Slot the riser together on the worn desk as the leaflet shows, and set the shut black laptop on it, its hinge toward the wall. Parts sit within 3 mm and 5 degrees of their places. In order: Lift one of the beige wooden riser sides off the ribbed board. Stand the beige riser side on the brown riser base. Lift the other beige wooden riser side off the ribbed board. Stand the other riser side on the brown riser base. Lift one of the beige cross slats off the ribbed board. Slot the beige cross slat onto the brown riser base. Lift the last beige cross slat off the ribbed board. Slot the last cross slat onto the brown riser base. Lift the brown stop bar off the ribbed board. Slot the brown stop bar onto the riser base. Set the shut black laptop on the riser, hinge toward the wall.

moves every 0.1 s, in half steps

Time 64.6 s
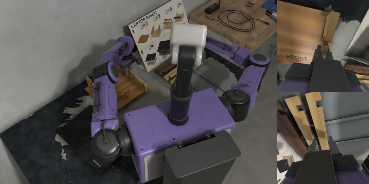C551 R560765503490599492567500425040e622704446 L474765498500600500575500566016e460683420

hold
hold
R498510502 L500506498500500500526
R498522502 L500502498
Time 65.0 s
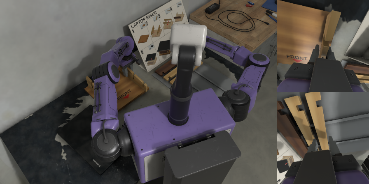C551 R560765503491599491567500425040e622704446 L475766498500600500575500566040e460683420

R500536500 L500498500
R500542498
R502538498
R500530500
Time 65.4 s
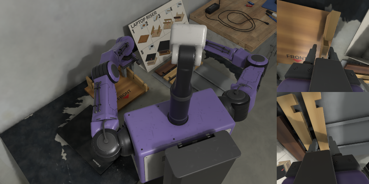C551 R560772503491599491567500425040e622706446 L475765498500600500575500566042e460683420

R500518500
Re500510498
R500502500
hold
